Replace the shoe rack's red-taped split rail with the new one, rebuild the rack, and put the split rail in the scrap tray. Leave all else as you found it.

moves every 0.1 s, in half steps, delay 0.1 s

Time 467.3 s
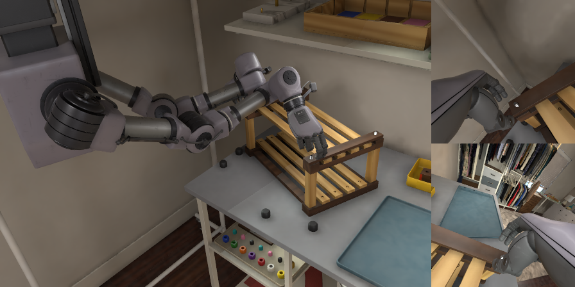C533 R555670497516599501530496405039t515520624i523574626m505574625r489540566l473538559e470637482 L505673586504600503545501411039t515480625i523426626m505426625r489460566l473462559e442644532

R477450460499470506500 L445510534500526500500
R477466458499466506500 L435512540500530500500
R482494461496464507500 L433512542500530502500
R493534470496464507500 L443518534500528502500
R499568479497464505500 L460528523501524502500
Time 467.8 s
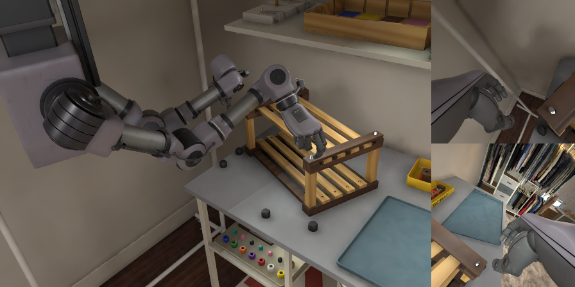C533 R550663487510599504557498418039t515520624i523574626m505574625r489540566l473538559e463648478 L489676596504600501522500402039t515480625i523426626m505426625r489460566l473462559e429658532

R502586484497464503500 L486548507501516502500
R504588484497464503500 L510564494500510502500
R504588484497464503500 L526572486500506502500
R504588484497464503500 L529574482500504502500
R501590486497464503500 L529576480500504502500
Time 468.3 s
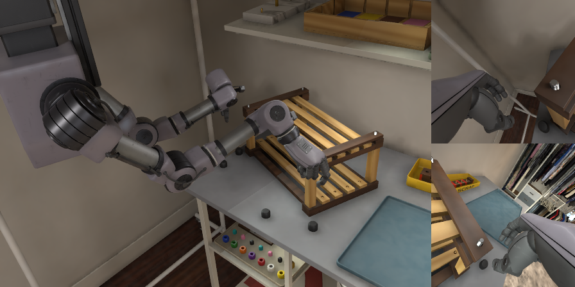C533 R551686482504600503581499441039t515520624i523574626m505574625r489540566l473538559e455660469 L489691596502600501510501400039t515480625i523426626m505426625r489460566l473462559e422664532

R504590484497464503500 L531576481500506500500
R504592484495464503500 L531576481500506500500
R503586486496466501500 L529572480500504502500
R500578490498470501500 L526564484500504502500
R500564490500478502500 L519554488500504500500
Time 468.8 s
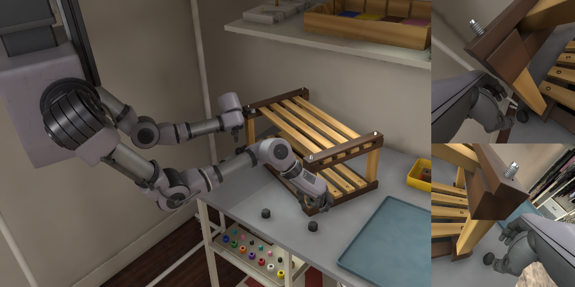C533 R551710478500600500596500471039t515520624i523574626m505574625r489540566l473538559e451667459 L497711591500600500506500400039t515480625i523426626m505426625r489460566l473462559e423662531

R501542494500488500500 L512538494
R500522498 L504518499
L502506500
R500502500500500500500
R500500500
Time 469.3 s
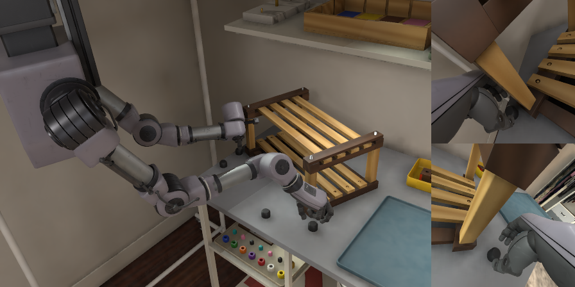C533 R551718478500600500598500478039t515520624i523574626m505574625r489540566l473538559e450668456 L499718589500600501504501400039t515480625i523426626m505426625r489460566l473462559e425661532

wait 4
R502498500
hold
R502500500
hold
hold
R498508500 L500506500
